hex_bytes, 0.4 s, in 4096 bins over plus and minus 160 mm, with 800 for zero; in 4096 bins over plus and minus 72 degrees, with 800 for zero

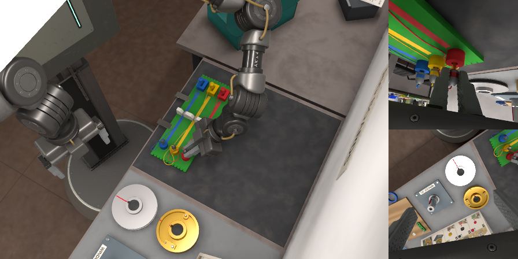R -280 772 322, 0 100 0, 75 0 66, 110. L -71 1111 471, -67 73 -14, 18 -2 -98, 13. Base. Camera 1166, -4 90 44, 100 5 0

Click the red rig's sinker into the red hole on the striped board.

8008008008008008000008657FF86D800800800FFC800800800
